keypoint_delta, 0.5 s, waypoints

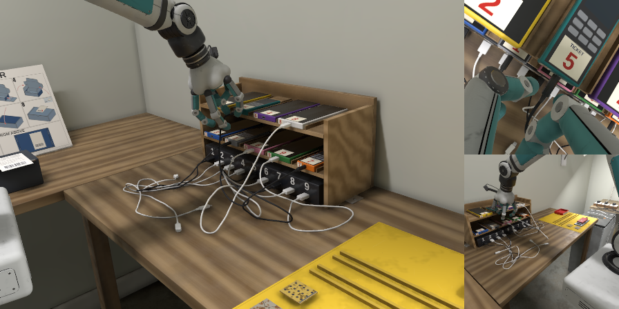R -27 282 1071, 38 89 25, 39 9 -92, 42, tips 0 -18 145, -20 7 93, 13 16 147, -29 39 146, -46 -15 147. Base. Camera 459, -2 34 94, 100 7 0

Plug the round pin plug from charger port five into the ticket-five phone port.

R500500494493498509499502503t500498502i500500500m499501500r500500500l500500500 B500500500
